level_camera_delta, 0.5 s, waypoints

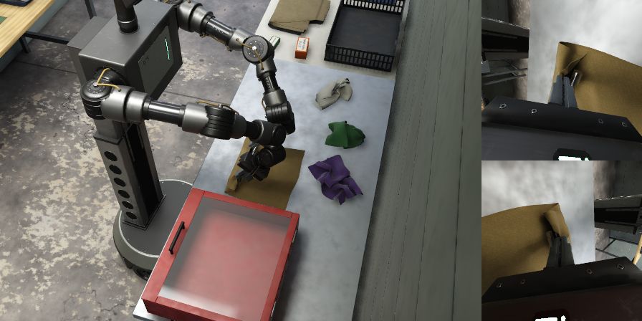R -42 1496 1168, -57 80 20, -76 -61 24, 2. L 10 1497 1324, -57 79 20, 76 61 -24, 2. Base. Camera 1545, -2 77 64, 100 3 0

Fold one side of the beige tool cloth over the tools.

R522503492498500497498 L523503492499500496499 B500500500
